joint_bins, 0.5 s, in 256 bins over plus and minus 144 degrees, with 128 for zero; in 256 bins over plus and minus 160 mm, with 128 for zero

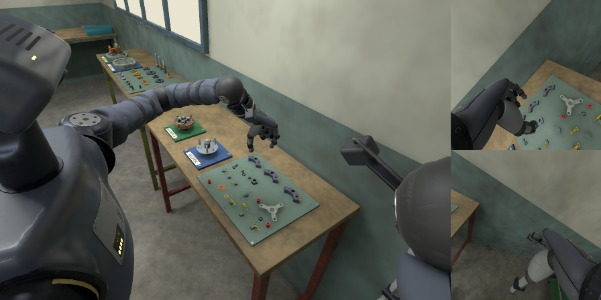R joints 100 60 -62 111 -101 98 -133, 505 -275 356, 0 0 -100, 100 0 0, 96, tips 15 -12 123, 21 106 124, 4 106 125, -13 107 122, -28 104 102. L joints 76 55 -60 117 60 -90 55, 535 228 219, 0 0 -100, -100 0 0, 36, tips 15 -11 124, 15 -80 125, 6 -44 74, -10 -40 66, -21 -39 60. Torso joints 703. Base. Camera 234 -338 672, 24 77 -60, 95 -30 0

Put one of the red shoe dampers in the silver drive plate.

128 128 128 128 128 128 128 255 128 128 128 128 128 128 128 128 128 128 128 128 128 128 128 116 127 121 131 113 136 136 42 129 123 128 128 134 128 128 128 128 128 128 128 128 128 128 128 128 128 128
